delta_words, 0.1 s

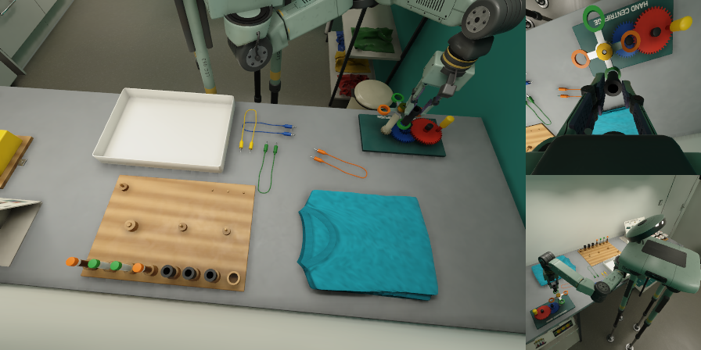R 430 518 464, 1 100 0, 93 -1 -37, 28. Base. Camera 720, 0 90 44, 100 0 0

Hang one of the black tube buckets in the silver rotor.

R down 5 close 27 B500500500
